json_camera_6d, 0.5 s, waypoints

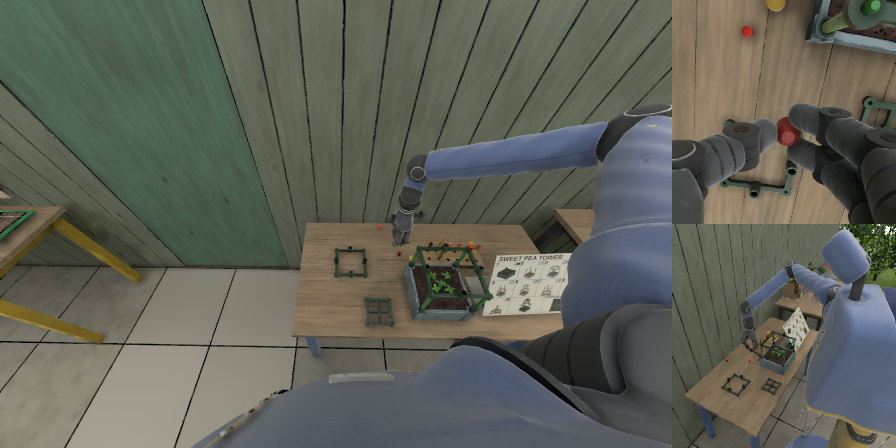R 263 63 974, 1 64 77, 9 76 -64, 7, tips 0 -16 176, 15 13 178, -15 14 178. Base. Camera 1037, 0 -65 -76
{"arm": {"position": [0.263, 0.063, 0.974], "rotation": [0.996, -0.075, 0.052, 0.091, 0.764, -0.639], "gripper": 0.007, "thumb": [0.000, -0.016, 0.176], "index": [0.015, 0.013, 0.178], "middle": [-0.015, 0.014, 0.178]}, "base": [0.000, 0.000, 0.000]}

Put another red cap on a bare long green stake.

{"arm": {"position": [0.346, 0.061, 0.923], "rotation": [0.996, -0.077, 0.050, 0.090, 0.760, -0.644], "gripper": 0.000, "thumb": [0.000, -0.011, 0.174], "index": [0.015, 0.009, 0.177], "middle": [-0.015, 0.010, 0.177]}, "base": [0.000, 0.000, 0.000]}
